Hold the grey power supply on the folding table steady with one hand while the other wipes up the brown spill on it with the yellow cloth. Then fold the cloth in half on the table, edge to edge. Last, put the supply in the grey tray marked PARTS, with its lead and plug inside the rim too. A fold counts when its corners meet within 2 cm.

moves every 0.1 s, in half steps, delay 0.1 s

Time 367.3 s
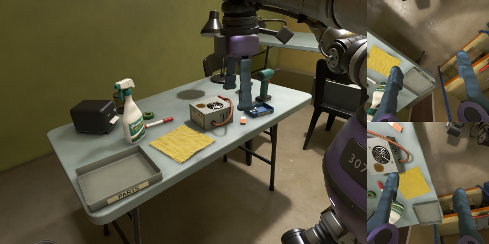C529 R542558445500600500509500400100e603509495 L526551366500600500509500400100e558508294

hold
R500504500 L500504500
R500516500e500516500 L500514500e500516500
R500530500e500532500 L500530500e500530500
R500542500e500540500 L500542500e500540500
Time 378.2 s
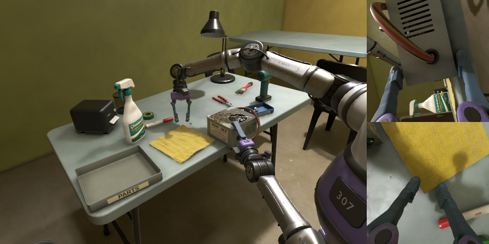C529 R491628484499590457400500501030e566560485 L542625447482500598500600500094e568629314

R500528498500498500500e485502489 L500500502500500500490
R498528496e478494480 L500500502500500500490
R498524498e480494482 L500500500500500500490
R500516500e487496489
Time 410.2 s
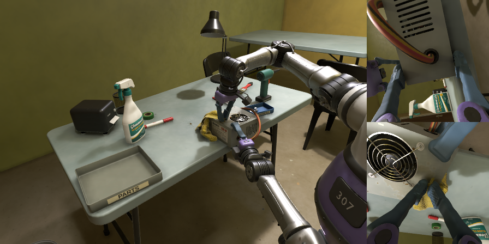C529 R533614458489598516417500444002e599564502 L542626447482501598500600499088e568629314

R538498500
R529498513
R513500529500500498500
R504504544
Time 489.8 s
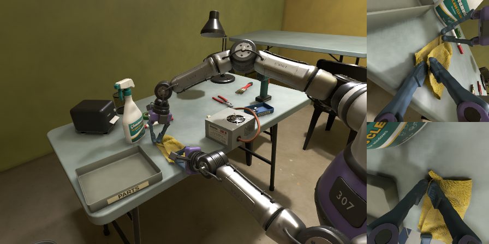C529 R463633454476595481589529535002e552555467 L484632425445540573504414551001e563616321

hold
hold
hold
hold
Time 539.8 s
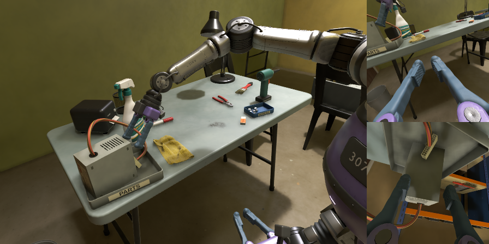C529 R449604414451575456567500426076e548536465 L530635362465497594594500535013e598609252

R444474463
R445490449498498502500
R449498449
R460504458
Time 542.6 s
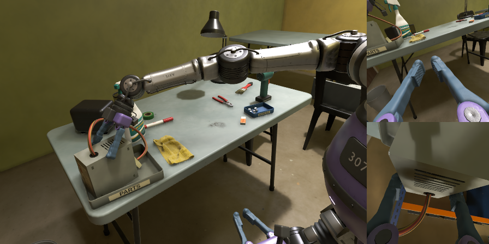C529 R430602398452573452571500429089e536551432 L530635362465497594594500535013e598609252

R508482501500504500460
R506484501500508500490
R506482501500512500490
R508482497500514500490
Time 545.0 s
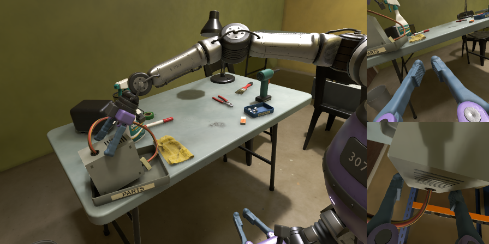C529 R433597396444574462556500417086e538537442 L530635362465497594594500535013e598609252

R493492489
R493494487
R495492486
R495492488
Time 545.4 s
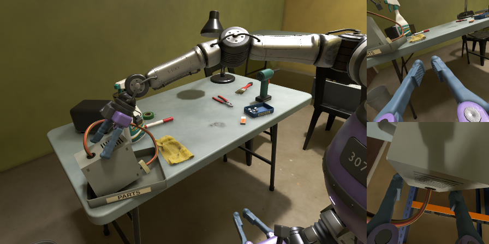C529 R431597393444573462556500417085e537540438 L530635362465497594594500535013e598609252

R493490489
R493492487
R493494487
R495494488
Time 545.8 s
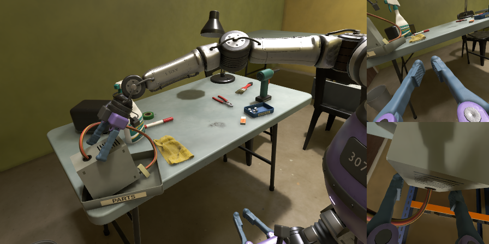C529 R429597391444573462556500417085e537542434 L530635362465497594594500535013e598609252

R497492494
hold
hold
hold
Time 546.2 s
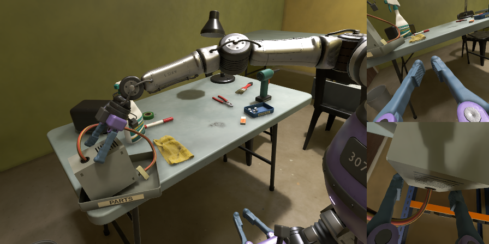C529 R428597389444573462556500417085e536543431 L530635362465497594594500535013e598609252

hold
R500492502
hold
hold
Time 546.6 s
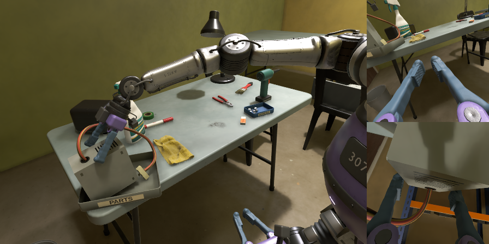C529 R428597389444573462556500417085e536543431 L530635362465497594594500535013e598609252

R500492500
hold
hold
hold
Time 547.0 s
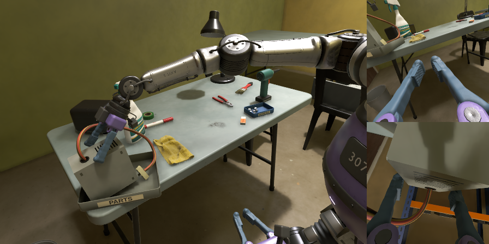C529 R428597389444573462556500417085e536544430 L530635362465497594594500535013e598609252

L470498503494496499500
L436496506487492495500
L413494511485490491500
L399494514481488490500
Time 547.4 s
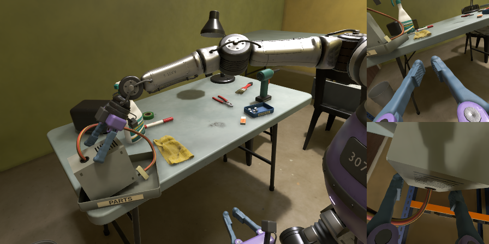C529 R428597389443573462556500417085e536543430 L521635363461503592592499539013e593608253

L393492513479486490500
L393492513479486490500
L393492513479486490500
L393492513479486488500
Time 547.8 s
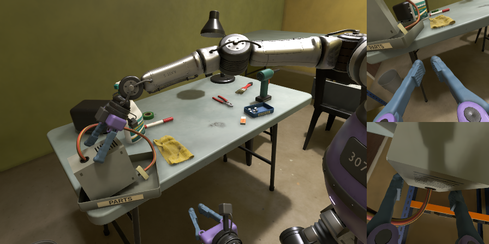C529 R428597389443573462556500417085e536543430 L497634366454520586588499547013e575598260

L397494512481486488500
L405494512481486492500
L427494515485490493500
L451494517492494497500
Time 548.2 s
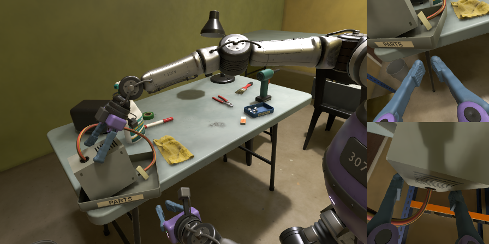C529 R428597389443573462556500417085e536543430 L477633369448534579583499555013e559582274

L470496521
L479498526
L485498530
L489500529
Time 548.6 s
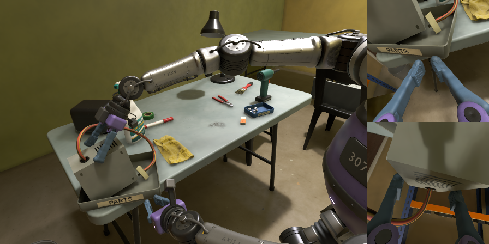C529 R428597389443573462556500417085e536543430 L468632374447537576582500557013e555578285

L495500529
L501498528e495492529
L503498526e496492524
L503498526e500498524
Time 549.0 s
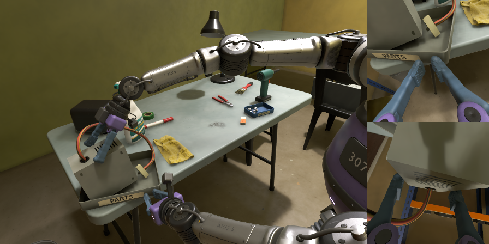C529 R428597389443573462556500417085e536544430 L467632380447537576582500557013e554578293

L505498528e503502526
L503498526e503502526
L503498528
L503498526
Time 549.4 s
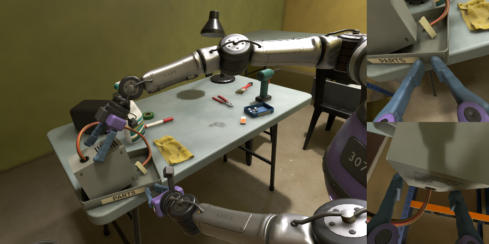C529 R428597389443573462556500417085e536543430 L467632386447537576582500557013e554578299

L503498528
L502498524
L502498516
hold
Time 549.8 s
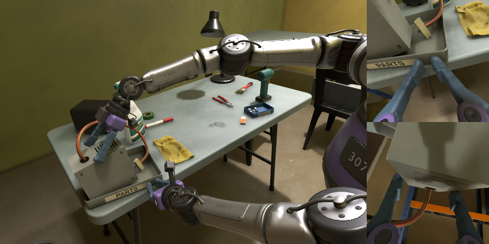C529 R428597389443573462556500417085e536543430 L467632392447537576582500557013e555578305

hold
hold
hold
hold
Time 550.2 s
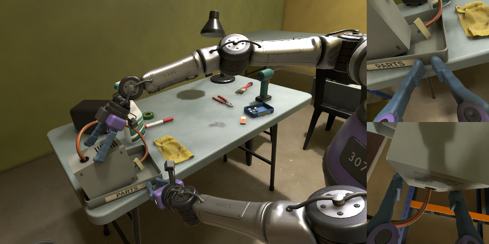C529 R428597389443573462556500417085e536543430 L467632392447537576582500557013e555578306

L502496498
hold
hold
hold
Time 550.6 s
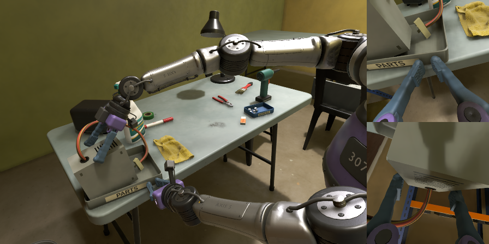C529 R428597389443573462556500417085e536543430 L467632392447537576582500557013e555578305

R504480504
R507466507
R507456511
R509454513
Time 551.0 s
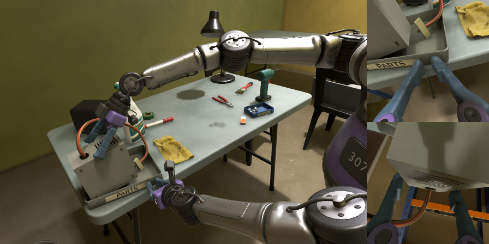C529 R429593390443573462556500417085e536541432 L467632392447537576582500557013e555578305

R509452513
R508450515
R506452518502502500500
R506452521
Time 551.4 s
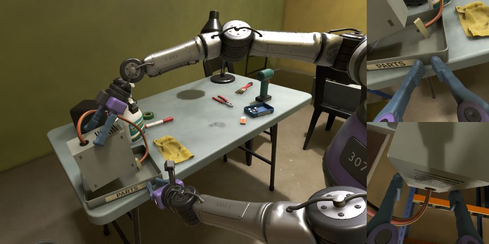C529 R430586393443573462556500417085e538535436 L467632392447537576582500557013e555578305

R503444532504504504500
R504438540506504503500
R504432544506504503500 L502498500
R504434544506504503500
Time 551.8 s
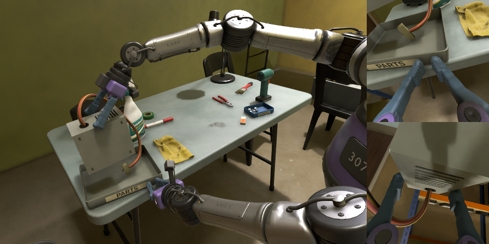C529 R430574401441573466553504416085e540528441 L467632392447537576582500557013e555578305

R504438542504504504500
R504444536504504504500
R503454526504504504500
R502466520
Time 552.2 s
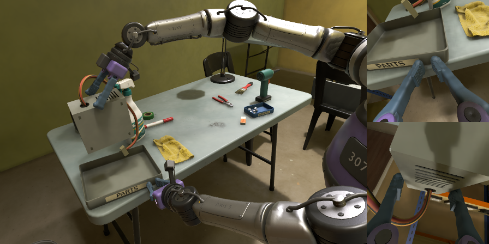C529 R431563409439573470551508414085e542522444 L467632392447537576582500557013e555578305

R503478512
hold
hold
R504492498502500502500
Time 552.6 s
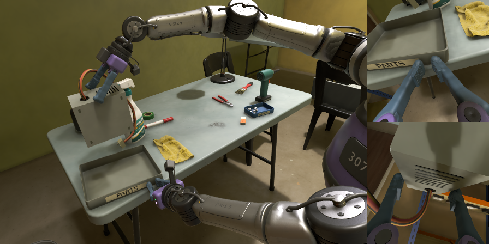C529 R431560411438573471550508414085e543520445 L467632392447537576582500557013e555578306

hold
hold
hold
hold
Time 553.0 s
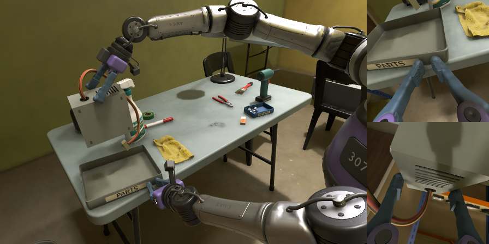C529 R431560411438573471550509414085e543520445 L467632392447537576582500557013e555578305

hold
R506492499
hold
R504490500
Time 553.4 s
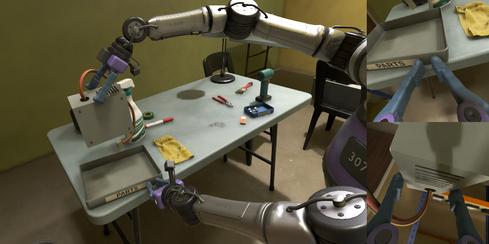C529 R431561411438573471550509414085e543520446 L467632392447537576582500557013e555578305

hold
hold
hold
hold
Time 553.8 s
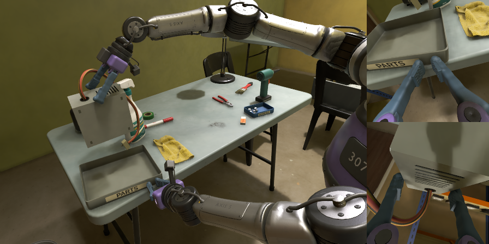C529 R431560411438573471550509414085e543520446 L467632392447537576582500557013e555578305

hold
hold
hold
hold
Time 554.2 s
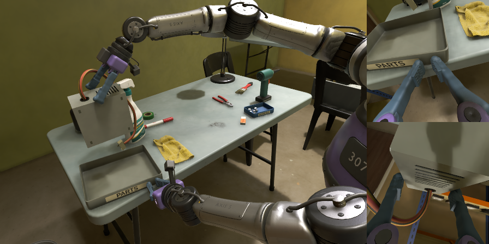C529 R431560411438573471550509414085e543520446 L467632392447537576582500557013e555578305

hold
hold
hold
hold
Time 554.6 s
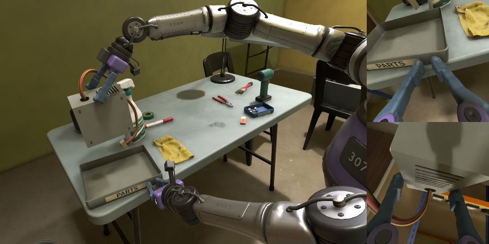C529 R431560411438573471550509414085e543520446 L467632392447537576582500557013e555578305

hold
hold
hold
hold
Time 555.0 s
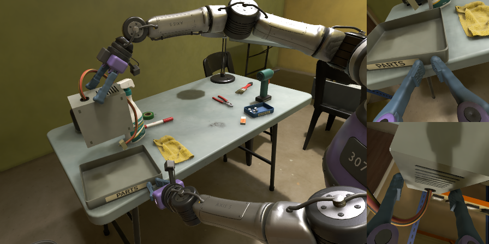C529 R431560411438573471550509414085e543520446 L467632392447537576582500557013e555578305

hold
hold
hold
hold
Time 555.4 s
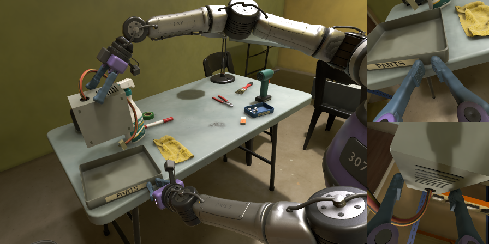C529 R431560411438573471550509414085e543520446 L467632392447537576582500557013e555578305

hold
hold
hold
hold
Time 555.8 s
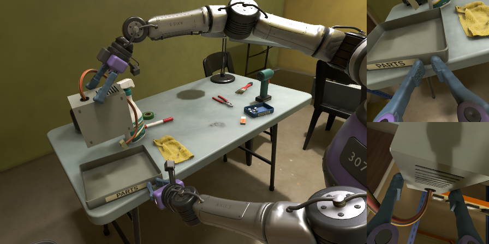C529 R431560411438573471550509414085e543520446 L467632392447537576582500557013e555578305

hold
hold
hold
hold
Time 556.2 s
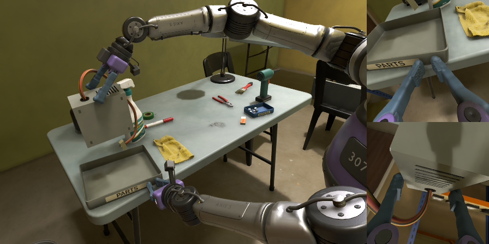C529 R431560411438573471550509414085e543520446 L467632392447537576582500557013e555578305

R497496492
R490500483
R483506474
R477506472
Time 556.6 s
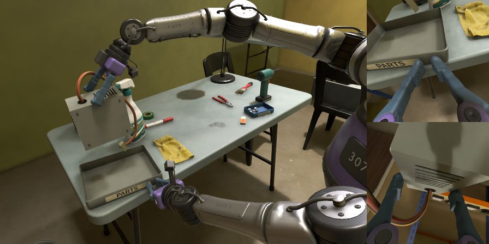C529 R429562408438573471550509414085e542522443 L467632392447537576582500557013e555578305

R479512472
R481516476
R490518481
R497520488
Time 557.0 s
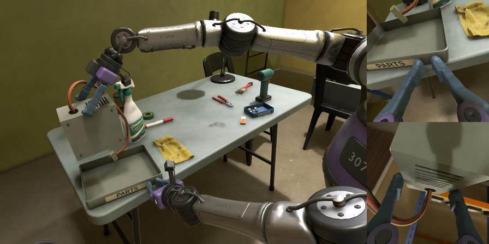C529 R424567402438573471550509414085e538529431 L467632392447537576582500557013e555578305

R502522496 L502496500500500500500
R506524495
R506522495
R509522493
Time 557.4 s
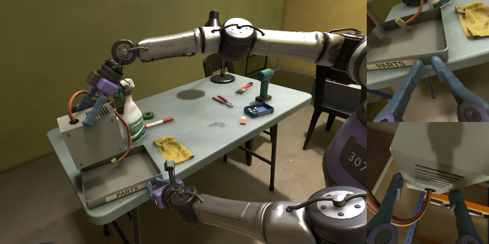C529 R424574400438573471550509414085e537533431 L467632392447537576582500557013e555578305

R513522491500500498500
R517520488498500498500
R518518484498500498500
R518516484496500498500
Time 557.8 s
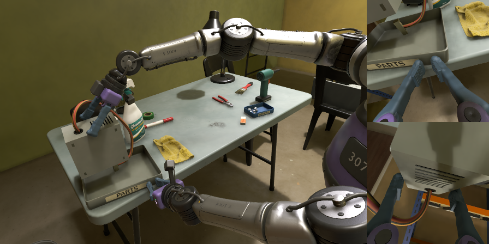C529 R426580398438573470550507414085e538533434 L467632392447537576582500557013e555578305

R518514484496500496500
R519516486
R519514486498500498500
R517510488496500498500
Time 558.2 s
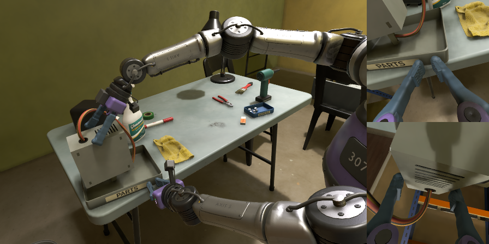C529 R429586394440573469550504414085e538532436 L467632392447537576582500557013e555578305

R509502493
R506498497
hold
hold
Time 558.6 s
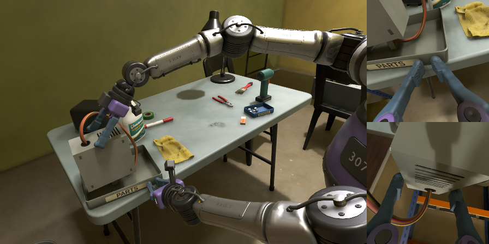C529 R431587393440573467550503413085e538532438 L467632392447537576582500557013e555578305

R502486502
R500472504
R499456506500500500500
R499448508
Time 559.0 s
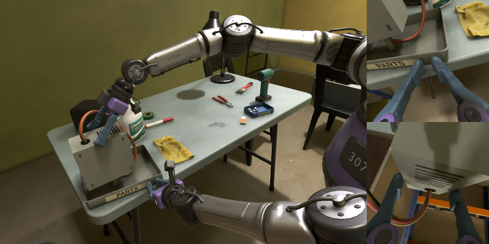C529 R430585394441573467550502414085e538531438 L467632392447537576582500557013e555578305

R495452513
R492460519
R488472525
R487482531
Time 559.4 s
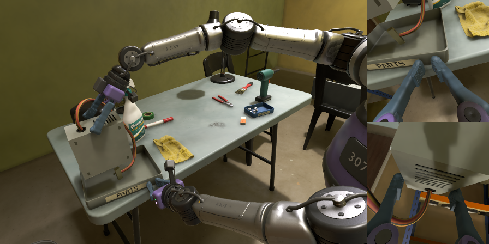C529 R429577397441573467550502414085e539529437 L467632392447537576582500557013e555578305

R487488533
R489492531
R490500525
R492508519
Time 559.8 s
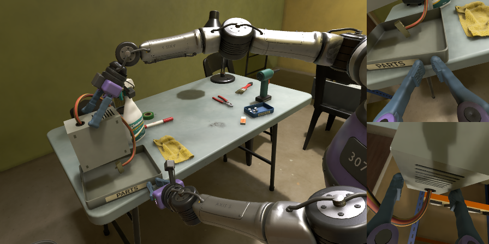C529 R426576404441573467550502414085e538533436 L467632392447537576582500557013e555578305

R495516511500500500500
R498516504498500500500
R500518504
R503516506500500500500
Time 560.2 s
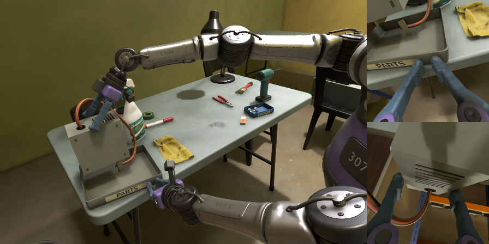C529 R424581406440573466550501414085e537538434 L467632392447537576582500557013e555578305

R512510499
R523500490500498498500
R533492487 L502498500
R535492484500498500500
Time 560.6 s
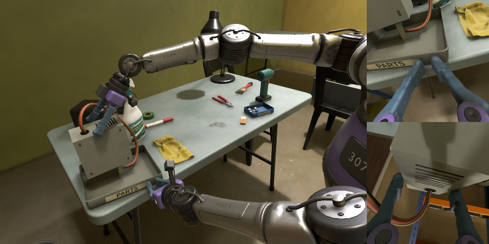C529 R427585405441573466551501414085e538537438 L467632392447537576582500557013e555578305

R535492486
R537492484500496500500
R537490484
R535492484
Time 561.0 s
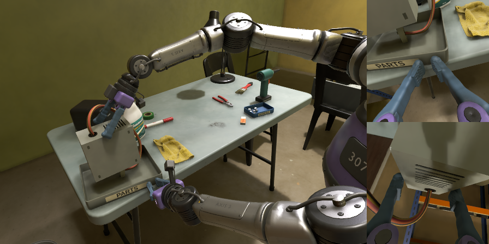C529 R434585401442573465553501415085e541530446 L467632392447537576582500557013e555578306

R535492486500498500500
R535492484500496500500
R533490487e511472511
R529492487500498498500e509476505
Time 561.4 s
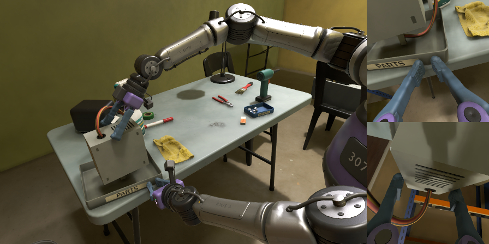C529 R441585398442573463554501416085e543525451 L467632392447537576582500557013e555578306

R517492492e504486502
Re502494500
hold
hold
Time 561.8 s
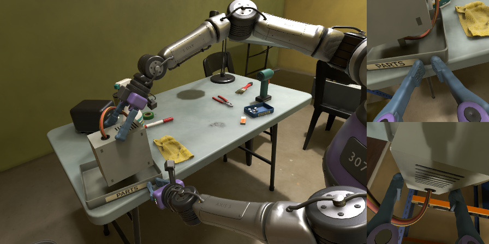C529 R444585397443574463555500416085e545522451 L467632392447537576582500557013e555578306

R501490488498498500500 L519496486
R497490474496498498500 L538494474500498500500
R494490460494498497500 L550492477502490502500
R494488456493498495500 L558492494502482502500
